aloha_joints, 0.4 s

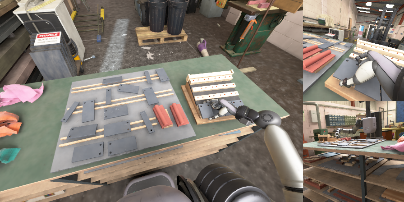R joints 127 134 61 117 -63 -55 -10, 347 -354 880, 25 65 -72, 96 -10 24, 47, tips 12 -1 105, 12 79 105, 5 38 53, -8 36 46. Torso joints 681. Base. Head -14 53. Camera 122 -21 1346, 59 -15 -80, -25 -97 0
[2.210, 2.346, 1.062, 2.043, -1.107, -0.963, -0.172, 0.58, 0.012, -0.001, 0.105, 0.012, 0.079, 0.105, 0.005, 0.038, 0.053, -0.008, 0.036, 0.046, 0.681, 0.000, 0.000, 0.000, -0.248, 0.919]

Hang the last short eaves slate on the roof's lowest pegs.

[2.215, 2.344, 1.035, 2.027, -1.107, -0.951, -0.195, 0.39, 0.013, 0.011, 0.106, 0.013, 0.067, 0.106, 0.005, 0.037, 0.053, -0.008, 0.035, 0.047, 0.681, 0.000, 0.000, 0.000, -0.247, 0.919]
